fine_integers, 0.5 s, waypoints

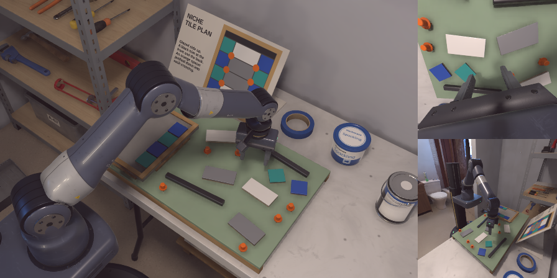R 590 -238 854, 0 0 -100, -34 94 0, 60. Base. Camera -158 -632 1917, 52 39 -76, 60 -80 0
58957,-23752,85391,-5371,30914,46,6013,0,0,0

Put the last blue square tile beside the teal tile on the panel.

62459,-37503,82509,-7175,30532,-17,6012,-9,-18,1
